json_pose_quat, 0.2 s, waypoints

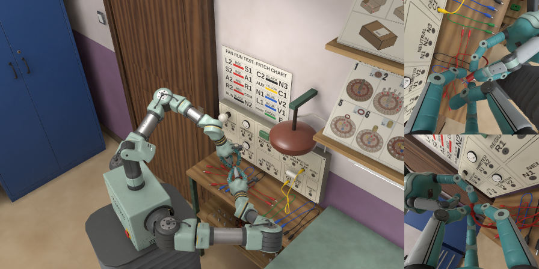R 515 44 220, 43 90 8, 13 3 -99, 5, tips 0 -10 145, 12 6 146, -8 4 146. L 522 62 228, 27 -27 -92, -53 -85 10, 29, tips 0 -29 102, 17 -9 146, -17 -10 146. Base. Camera -242 -1092 1551, 36 69 -63, 85 -51 -7
{"right": {"position": [0.515, 0.044, 0.220], "rotation": [0.708, -0.669, 0.115, -0.197], "gripper": 0.005, "thumb": [0.000, -0.010, 0.145], "index": [0.012, 0.006, 0.146], "middle": [-0.008, 0.004, 0.146]}, "left": {"position": [0.522, 0.062, 0.228], "rotation": [0.098, 0.946, -0.260, 0.168], "gripper": 0.029, "thumb": [0.000, -0.029, 0.102], "index": [0.017, -0.009, 0.146], "middle": [-0.017, -0.010, 0.146]}, "base": [0.000, 0.000, 0.000]}

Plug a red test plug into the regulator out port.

{"right": {"position": [0.517, 0.043, 0.220], "rotation": [0.705, -0.668, 0.124, -0.203], "gripper": 0.018, "thumb": [0.000, 0.010, 0.132], "index": [-0.017, -0.011, 0.124], "middle": [0.019, -0.011, 0.124]}, "left": {"position": [0.524, 0.075, 0.242], "middle": [-0.018, -0.010, 0.146]}}
